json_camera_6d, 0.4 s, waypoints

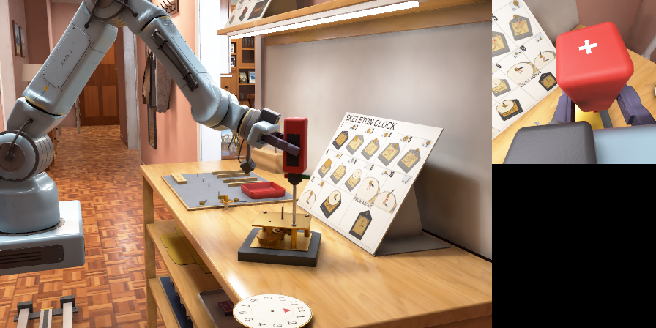R 105 -36 1022, 88 43 -20, -30 17 -94, 41. Base. Camera 387, 0 -98 -19
{"arm": {"position": [0.105, -0.036, 1.022], "rotation": [0.364, -0.889, -0.278, -0.299, 0.171, -0.939], "gripper": 0.041}, "base": [0.000, 0.000, 0.000]}

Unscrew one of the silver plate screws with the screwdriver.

{"arm": {"position": [0.105, -0.031, 1.022], "rotation": [0.371, -0.886, -0.278, -0.300, 0.169, -0.939], "gripper": 0.032}, "base": [0.000, 0.000, 0.000]}
